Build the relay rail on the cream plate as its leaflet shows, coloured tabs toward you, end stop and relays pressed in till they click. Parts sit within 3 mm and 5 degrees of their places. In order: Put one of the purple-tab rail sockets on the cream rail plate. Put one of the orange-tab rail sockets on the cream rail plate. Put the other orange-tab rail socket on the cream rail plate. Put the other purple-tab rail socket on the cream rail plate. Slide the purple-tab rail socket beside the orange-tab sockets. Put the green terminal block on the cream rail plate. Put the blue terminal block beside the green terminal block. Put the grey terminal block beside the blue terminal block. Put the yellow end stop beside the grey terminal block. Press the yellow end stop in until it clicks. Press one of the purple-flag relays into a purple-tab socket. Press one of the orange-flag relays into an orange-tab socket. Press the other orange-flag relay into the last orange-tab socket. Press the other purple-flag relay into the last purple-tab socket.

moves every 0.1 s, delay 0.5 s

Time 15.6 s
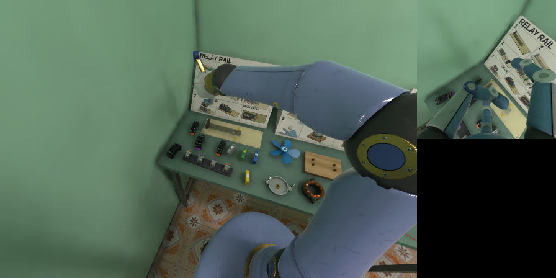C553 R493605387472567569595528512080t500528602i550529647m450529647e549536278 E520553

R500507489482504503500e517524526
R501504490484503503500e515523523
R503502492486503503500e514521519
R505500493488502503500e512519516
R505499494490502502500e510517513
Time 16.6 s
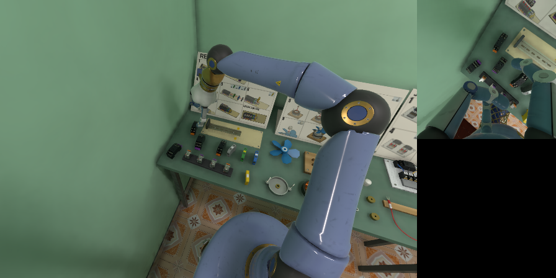C553 R489619376468593519590536477080t500528602i550529647m450529647e565557305 E520553

hold
hold
R500506500
R500514500
R500527500
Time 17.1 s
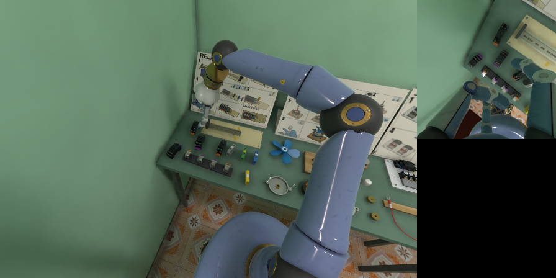C553 R491619374467594511589535471080t500528602i550529647m450529647e568562309 E520553

R501538500
R501545500
R501545500
R500538500
R500530500
R500520499
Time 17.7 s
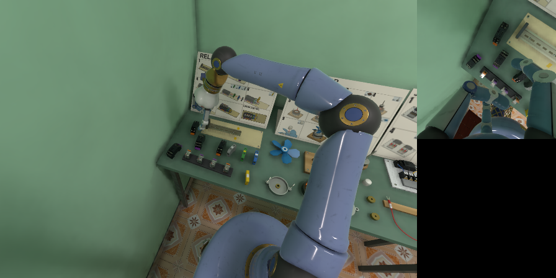C553 R491625374467594511589535472080t500528602i550529647m450529647e569564310 E520553

R500512499
R500505500
hold
R500500500
hold
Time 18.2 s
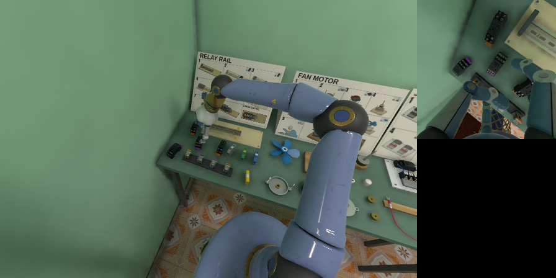C553 R491646374467594511589535472080t500528602i550529647m450529647e570571314 E520553

hold
hold
R499504502
R497510504
R495518505
